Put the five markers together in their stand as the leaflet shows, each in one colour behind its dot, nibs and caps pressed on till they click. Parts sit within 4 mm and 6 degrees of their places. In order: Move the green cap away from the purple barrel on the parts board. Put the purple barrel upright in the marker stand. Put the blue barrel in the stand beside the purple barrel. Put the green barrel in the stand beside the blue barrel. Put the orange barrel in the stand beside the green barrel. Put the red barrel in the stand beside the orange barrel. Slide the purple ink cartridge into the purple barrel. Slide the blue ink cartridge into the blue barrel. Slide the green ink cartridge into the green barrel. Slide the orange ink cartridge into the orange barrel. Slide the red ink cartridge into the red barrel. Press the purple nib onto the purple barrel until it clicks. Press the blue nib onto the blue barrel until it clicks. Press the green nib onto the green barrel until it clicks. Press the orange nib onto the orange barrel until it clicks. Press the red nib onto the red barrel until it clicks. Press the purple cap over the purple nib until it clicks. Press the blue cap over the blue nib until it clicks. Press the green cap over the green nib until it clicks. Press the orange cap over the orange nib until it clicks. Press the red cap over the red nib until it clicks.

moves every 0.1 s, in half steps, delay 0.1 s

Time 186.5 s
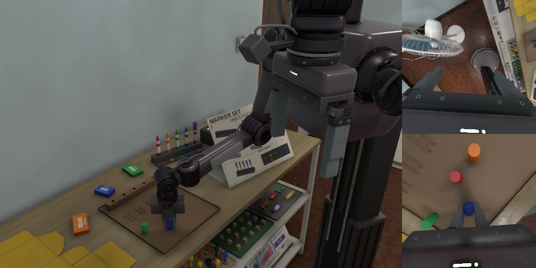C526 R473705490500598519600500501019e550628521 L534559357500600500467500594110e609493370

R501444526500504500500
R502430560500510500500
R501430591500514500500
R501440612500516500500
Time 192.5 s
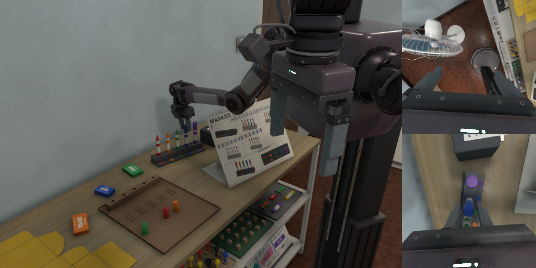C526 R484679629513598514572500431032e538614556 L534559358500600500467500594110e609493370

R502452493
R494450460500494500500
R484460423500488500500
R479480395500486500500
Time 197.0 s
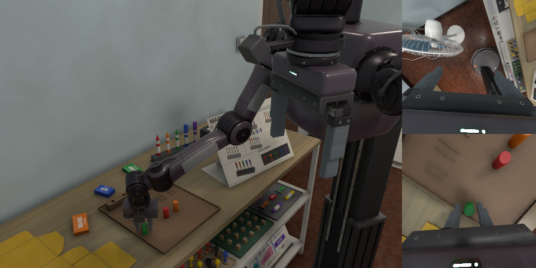C526 R451705484501598521600500497032e529620507 L534559357500600500467500594110e609493370

hold
hold
hold
hold
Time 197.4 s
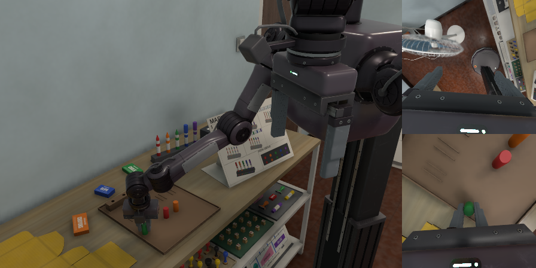C526 R451705484500598521600500497019e529620507 L534559357500600500467500594110e609493370

hold
R501494504
R501476504
R504454513500502500500
R507440544499508499500
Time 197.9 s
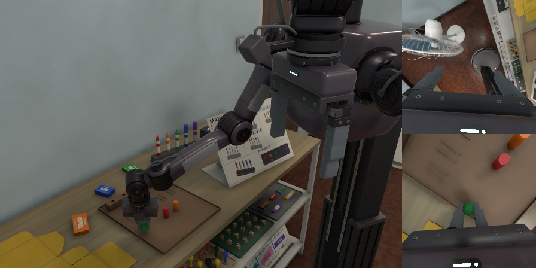C526 R451701485500598521600501497019e529620508 L534559357500600500467500594110e609493370

R511434579499512499500
R514440606500516500500
R516450620500518500500
R517458627501518499500
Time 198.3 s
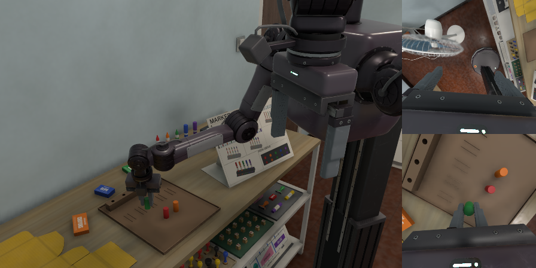C526 R454687506502598520599501486019e538625522 L534559357500600500467500594110e609493370

R517462627501518499500
R519466626500518500500
R520468624500518500500
R520470624501518499500
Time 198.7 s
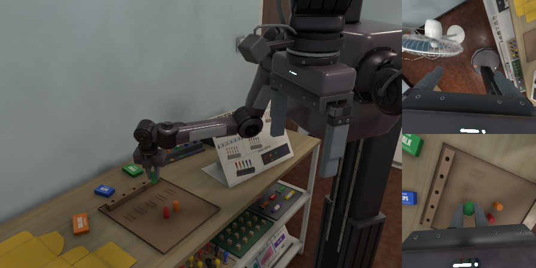C526 R457680530505598519597501474019e542625530 L534559357500600500467500594110e609493370

R521472626501518499500
R521474626500520500500
R521476626500520500500
R524478626501518499500
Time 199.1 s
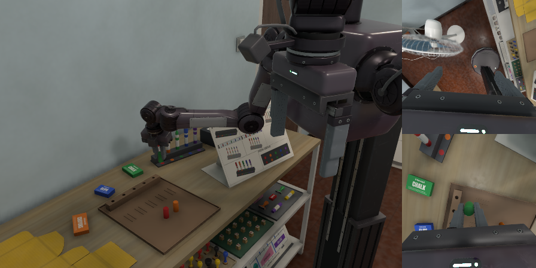C526 R462673562508598518591500458019e546624539 L534559357500600500467500594110e609493370

R524478626501518499500
R523478624501518501500
R524480623501518501500
R529482625501518499500
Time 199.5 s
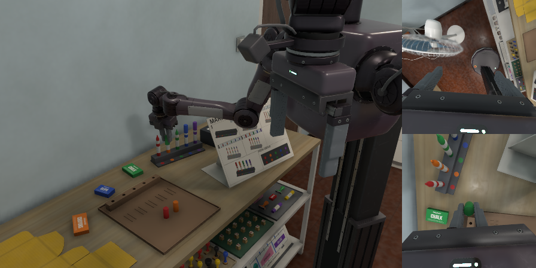C526 R467669589511598517584500446019e543621545 L534559357500600500467500594110e609493370

R527482626501518499500
R525484620501518501500
R525490609501516501500
R520502576501512501500
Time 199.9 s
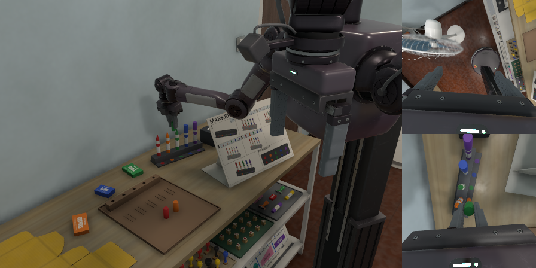C526 R472667616513598515576500435019e537615554 L534559358500600500467500594110e609493370

R512512543503506500500
R508508517501502499500
R503500503
hold
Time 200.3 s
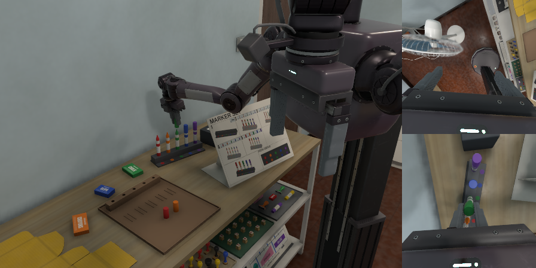C526 R474668622514598515574500433019e535612556 L534559358500600500467500594110e609493370

hold
hold
hold
R503498497
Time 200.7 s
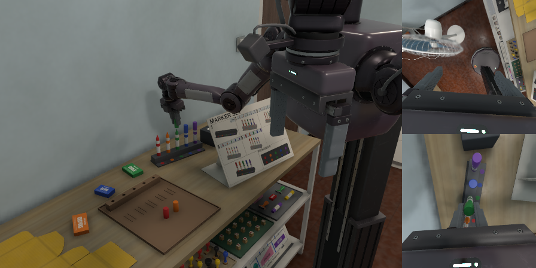C526 R474669622514598515574500433019e534612556 L534559358500600500467500594110e609493370

R504496496
R504496496
hold
hold
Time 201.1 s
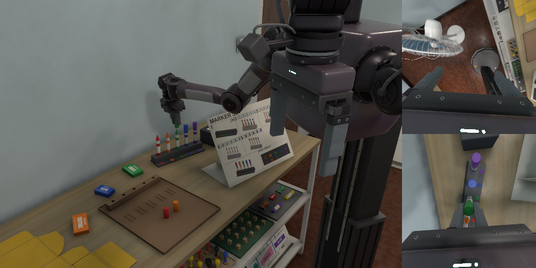C526 R474669622514598515574500433019e535613556 L534559358500600500467500594110e609493370

R501498499
R501506499
R500516497
R500524497
R501526499501500501500
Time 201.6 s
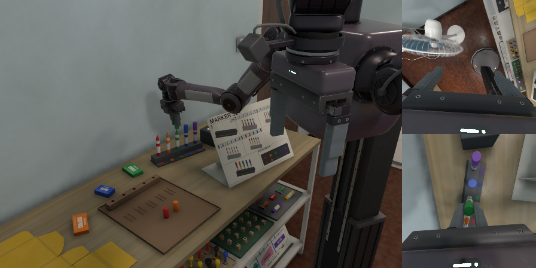C526 R473671622514598515574500433019e534613555 L534559358500600500467500594110e609493370

R503528500
R503526500
R503520497
R503514497
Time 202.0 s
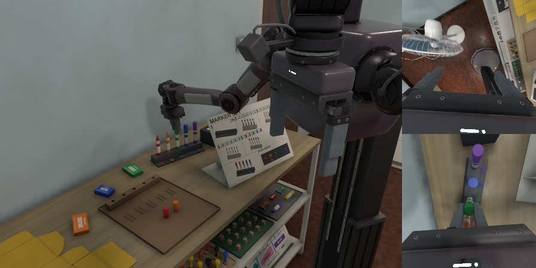C526 R473677622514598515574500433019e533613555 L534559358500600500467500594110e609493370

R503510500
R503510500
R503514497
R504518496
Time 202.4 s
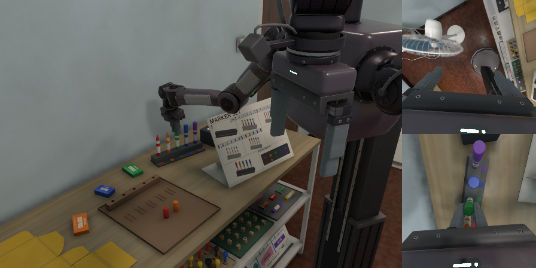C526 R473679622513598516574501433019e532612554 L535559357500600500467500594110e609493370

R504520499
R504520499
hold
hold
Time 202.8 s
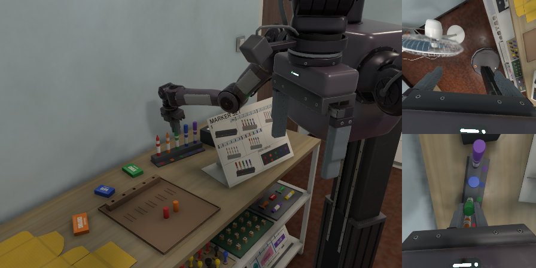C526 R473679622513598516574501433019e531612554 L535559357500600500467500594110e609493370

R503494500
R504488499
R503490500
hold
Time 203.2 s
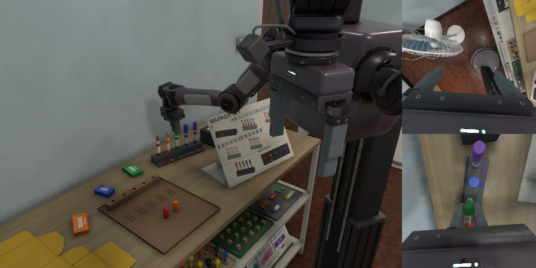C526 R473678622514598516574500433019e532612554 L534559358500600500467500594110e609493370

hold
hold
hold
hold
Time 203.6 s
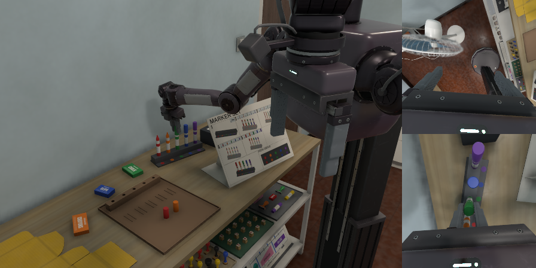C526 R473678622514598516574500433019e533613554 L534559357500600500467500594110e609493370

hold
R503502500
R503506497500500500514
hold
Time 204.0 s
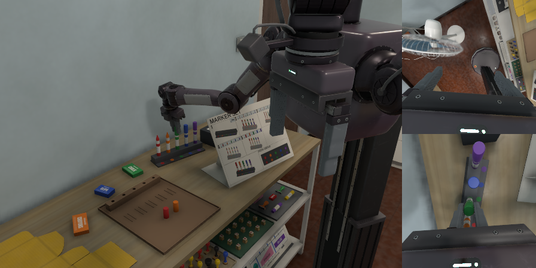C526 R473679622514598515574500433019e532612554 L534559358500600500467500594110e609493370

hold
hold
R503498500
hold
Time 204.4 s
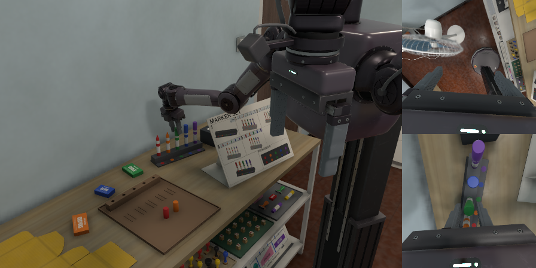C526 R473679622514598516574500433033e532612554 L534559358500600500467500594110e609493370

R503492500
R501470499
R503450492
R507446459500494500500
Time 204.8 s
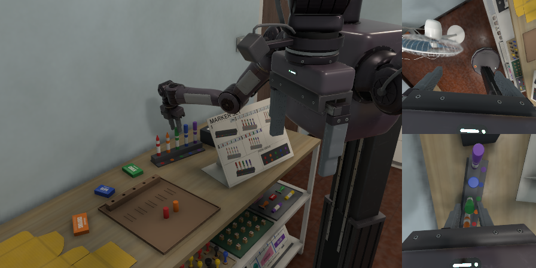C526 R473675622514598516574500433033e533612555 L534559358500600500467500594110e609493370

R510456421500486500500
R512480390500478500500
R511500375500476500500
R511514372499476499500
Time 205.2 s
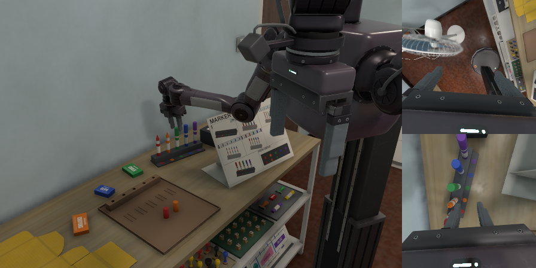C526 R475668603511598518582501443033e543620550 L534559358500600500467500594110e609493370

R510520370499476499500
R509524372499476499500
R507524373499476499500
R507526373500476500500
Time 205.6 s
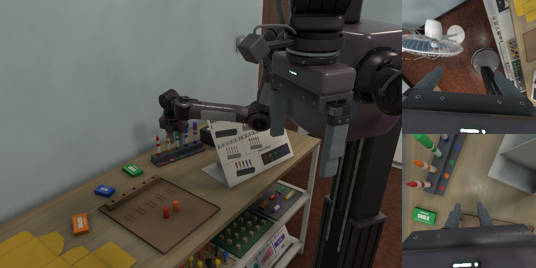C526 R476673572508598520592500461033e558626542 L534559357500600500467500594110e609493370

R506528374500476500500
R504530373500476500500
R501532375500476500500
R501534378499476499500
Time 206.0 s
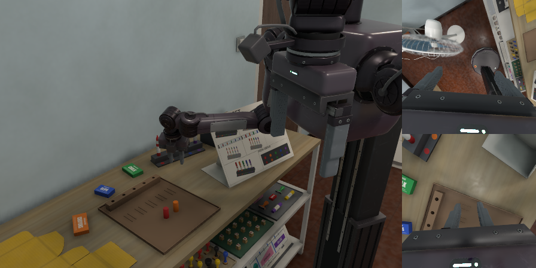C526 R477679547505597522597500476033e562627540 L534559357500600500467500594110e609493370

R500536380499476499500
R499540385499478501500
R501546400499480501500
R501544432499486501500
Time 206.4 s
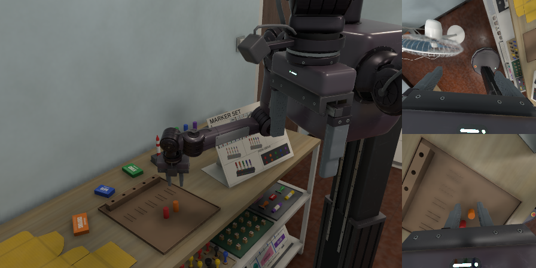C526 R477688521501597522600500493033e560627537 L534559357500600500467500594110e609493370

R501540465
R501524489
hold
R501500504500498500500
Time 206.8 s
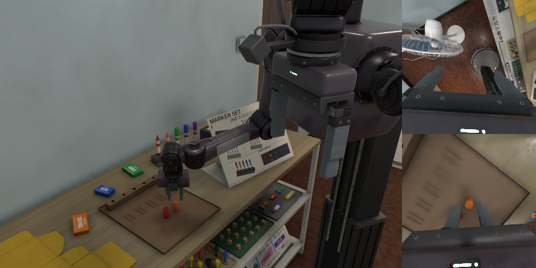C526 R477695514500597522600500498033e559628532 L534559357500600500467500594110e609493370

hold
R501500501
R501514501
R501528504
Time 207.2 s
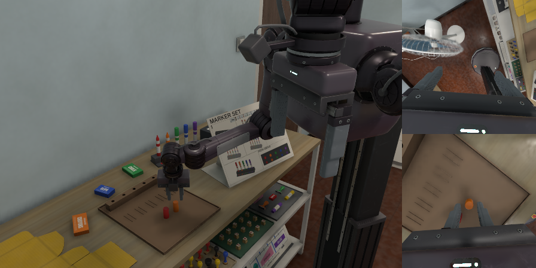C526 R477695514500597522600500499033e559628532 L534559357500600500467500594110e609493370

R501536504
R501536501
R501526501
R500516500500500500467
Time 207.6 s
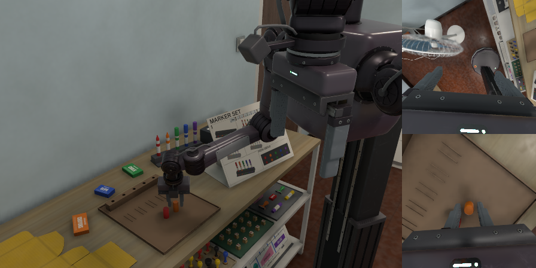C526 R477703515501597522600500499033e559629529 L534559357500600500467500594110e609493370

hold
hold
hold
R503500503
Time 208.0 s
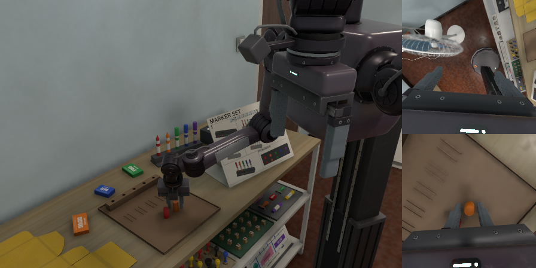C526 R476705514501597523600500499022e558629527 L534559357500600500467500594110e609493370

hold
R501496501
R501478501
R500458508
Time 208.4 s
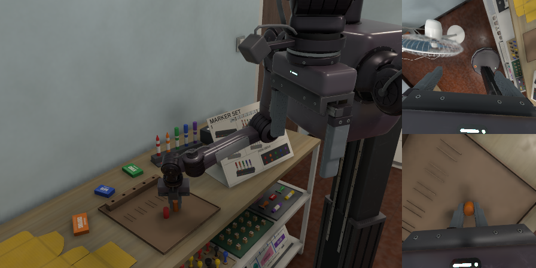C526 R476704514501597523600500499019e558629528 L534559357500600500467500594110e609493370

R492440534500506500500
R485428564500514500500
R480432588499518499500
R476442602500520500500
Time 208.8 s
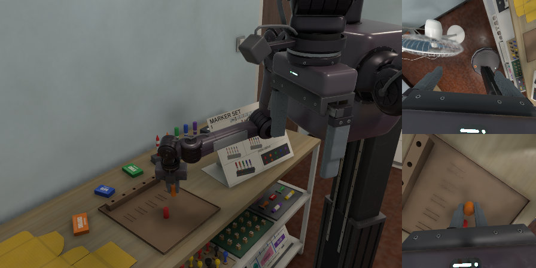C526 R474690524502597522600500492019e558628533 L534559357500600500467500594110e609493370

R474450609500522500500
R475454613500522500500
R479458615500522500500
R481462616503522500500
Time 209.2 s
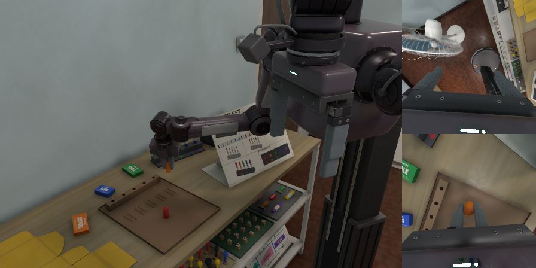C526 R468678552506598521596500474019e553626538 L534559357500600500467500594110e609493370

R484464617503522500500
R485466618500522500500
R488468618500522500500
R491470618501522501500
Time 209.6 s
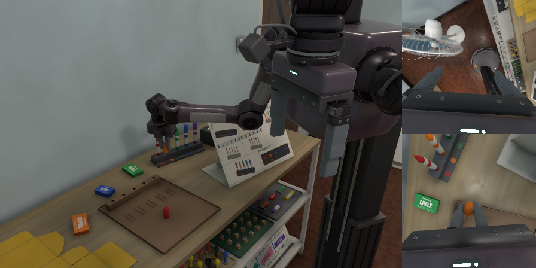C526 R464672574509598520591499459019e546624542 L534559357500600500467500594110e609493370

R493474619501524501500
R496476619500524500500
R498480615503522500500
R500488605503520500500
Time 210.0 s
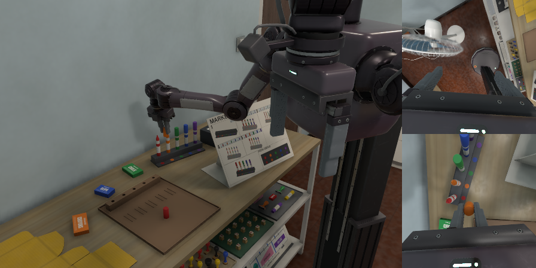C526 R463667601513598517583499444019e536617549 L534559357500600500467500594110e609493370

R500504572501514501500
R502514538501506501500e482482510
R504512513e497494505
hold
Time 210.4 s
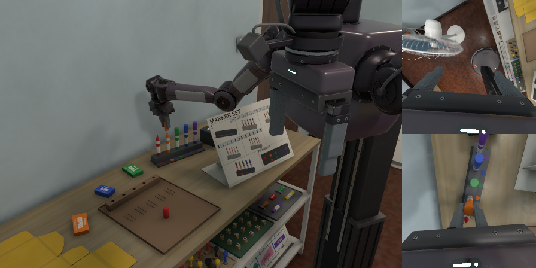C526 R462669615515597517577499437019e528610554 L534559358500600500467500594110e609493370

hold
hold
R503500500
R506506497
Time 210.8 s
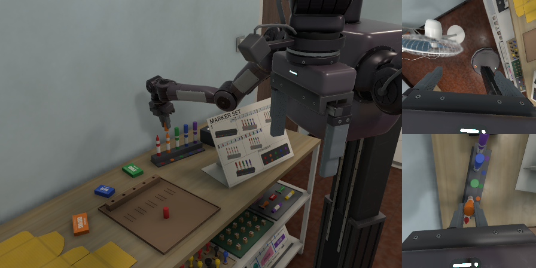C526 R462669615514597517577500437019e528610554 L534559357500600500467500594110e609493370

R507514496
R506522495
R504526496
R503526497
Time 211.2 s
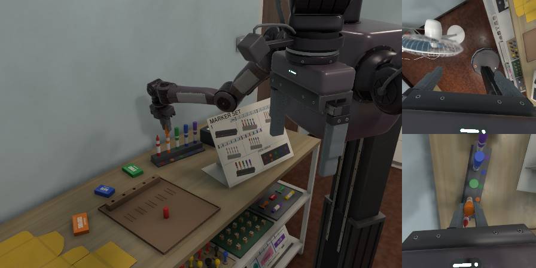C526 R463674614514597517577500437019e528610553 L534559358500600500467500594110e609493370

R501526499
R501520499
R501514499
R503510497
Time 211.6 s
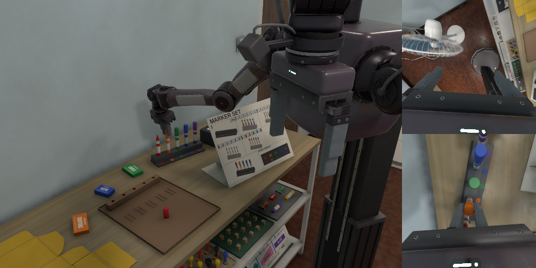C526 R463679614514597517577500437019e527610553 L534559358500600500467500594110e609493370

R504512499
R506516497
R504518496
R503520497
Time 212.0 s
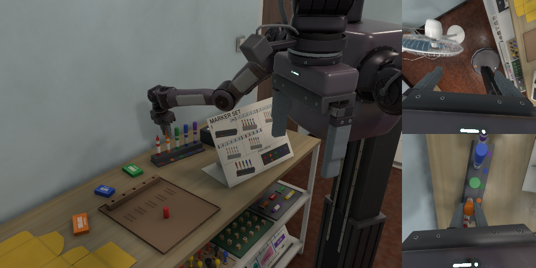C526 R463679614514597518577501437019e526609553 L535559357500600500467500594110e609493370

R504520499
hold
hold
R503494500
R504488499
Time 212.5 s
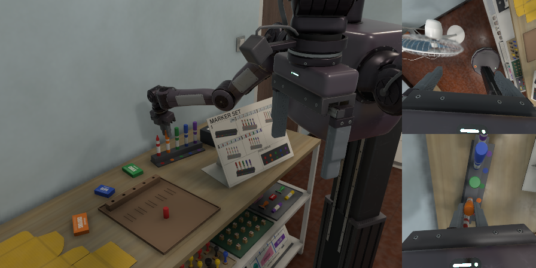C526 R463679614514597518577500437019e526609553 L535559357500600500467500594110e609493370

R503488500
hold
hold
hold
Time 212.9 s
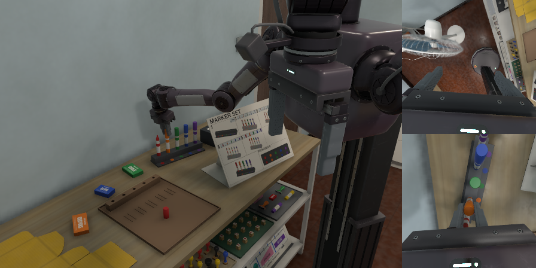C526 R463678614514597517577500437019e527610553 L534559358500600500467500594110e609493370

hold
hold
R503504500
R503508500500502500513
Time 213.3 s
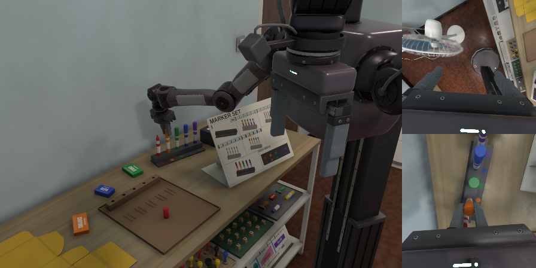C526 R463678614514597517577500437019e527610553 L534559357500600500467500594110e609493370

hold
R503498497500500500500
hold
hold
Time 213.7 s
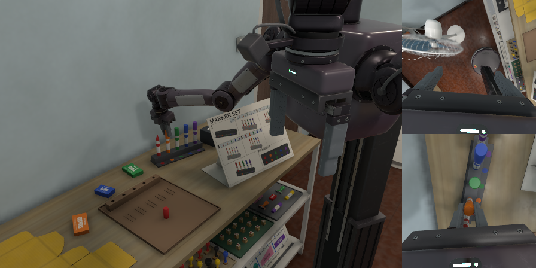C526 R463679614515597517577500436019e526609553 L534559358500600500467500594110e609493370

hold
hold
hold
R503494500
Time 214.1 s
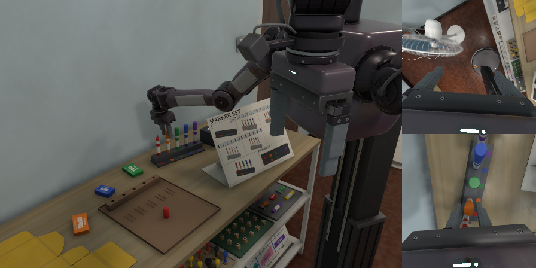C526 R463679614515597517577500436032e526609553 L534559358500600500467500594110e609493370

R503472500
R503448492500498500500
R507446459500492500500
R512458420499486501500
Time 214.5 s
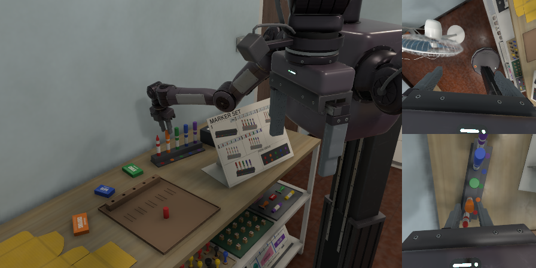C526 R463672613514597517578500437032e530612552 L534559358500600500467500594110e609493370

R515482390499480501500
R514504375497476500500
R511518369497474500500
R509522372497476500500
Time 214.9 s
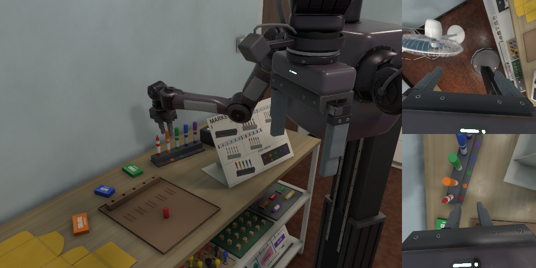C526 R465669592511598518586500449032e540620547 L534559357500600500467500594110e609493370

R510524373497476500500
R510526373497476500500
R510528373497476500500
R508528374499476501500
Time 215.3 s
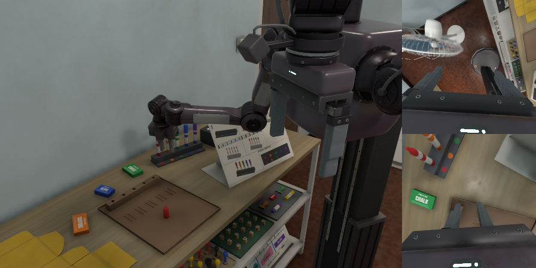C526 R467674564507598519594499466032e550625540 L534559357500600500467500594110e609493370

R504530376499476501500
R504534376497476500500
R503534377497476500500
R504536378497476500500
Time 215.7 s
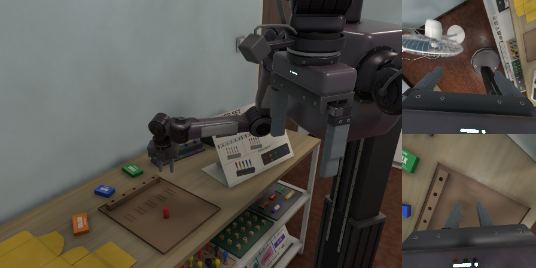C526 R468682533503598519599499486032e554627533 L534559357500600500467500594110e609493370

R504538384496476501500
R502538394496480501500
R503538428499486501500
R501536462499492501500
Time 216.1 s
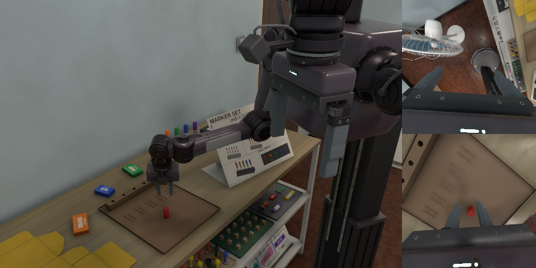C526 R468691508500598517600499502032e551628526 L534559357500600500467500594110e609493370

R501522486
R501506499
hold
R503498503500500500500
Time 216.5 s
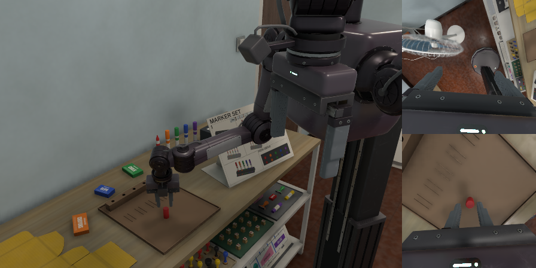C526 R468695505499599517600500505032e552628524 L534559357500600500467500594110e609493370

hold
R501500501
R503514503500498500500
R505528503
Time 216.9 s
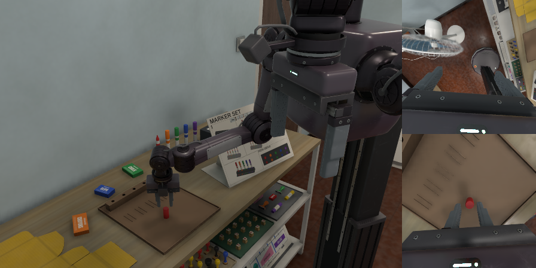C526 R468695505499599517600500505032e552628524 L534559357500600500467500594110e609493370

R505536503
R501536501
R501526501
R501514501501500501467e497498500
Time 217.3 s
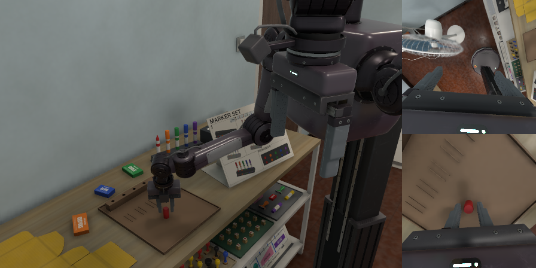C526 R468703505500598517600499505032e551628521 L534559357500600500467500594110e609493370

R501506501e497498505
hold
hold
hold
